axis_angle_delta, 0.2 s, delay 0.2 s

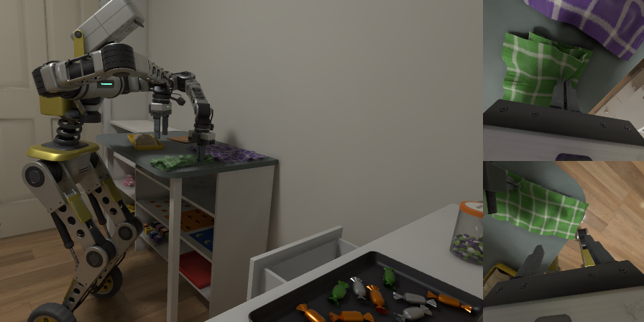R 343 -3 929, 0 0 -100, 7 -100 0, 80. L 474 113 815, 0 0 -100, 91 -42 0, 2. Base. Camera 848 -1217 1142, -14 96 -23, 98 16 7

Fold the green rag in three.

right position: 0.1 0.0 0.0; rotation: 0.03 1.00 -0.01 0.1
left position: -0.3 0.3 1.9; rotation: 0.03 0.07 -1.00 1.3; gripper: 0.4
base: 0.0 0.0 0.0
